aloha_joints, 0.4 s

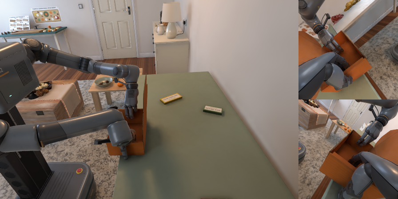R joints 59 47 -60 70 112 -65 -69, 625 -152 797, 0 4 -100, 0 100 4, 72, tips 17 2 123, 27 90 125, 6 90 124, -13 40 66. L joints 52 32 -42 80 79 -78 -46, 614 64 831, 1 11 -99, -3 99 11, 15, tips 16 -40 122, 26 -71 124, 6 -72 123, -14 -43 57. Torso joints 595. Base. Camera 792 -711 1406, -8 84 -53, 100 6 -6
[0.901, 0.557, -0.737, 1.389, 1.371, -1.357, -0.806, 0.16, 0.016, -0.040, 0.122, 0.026, -0.071, 0.124, 0.006, -0.072, 0.123, -0.014, -0.043, 0.057, 1.027, 0.825, -1.055, 1.227, 1.951, -1.129, -1.202, 0.75, 0.017, 0.002, 0.123, 0.027, 0.090, 0.125, 0.006, 0.090, 0.124, -0.013, 0.040, 0.066, 0.595, 0.000, 0.000, 0.000]

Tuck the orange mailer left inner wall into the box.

[0.875, 0.561, -0.691, 1.381, 1.421, -1.335, -0.860, 0.00, 0.021, -0.066, 0.109, 0.025, -0.060, 0.121, 0.006, -0.061, 0.120, -0.013, -0.042, 0.057, 1.027, 0.806, -1.075, 1.207, 1.931, -1.126, -1.201, 0.74, 0.017, 0.003, 0.124, 0.028, 0.090, 0.125, 0.006, 0.089, 0.125, -0.013, 0.040, 0.065, 0.594, 0.000, 0.000, -0.001]
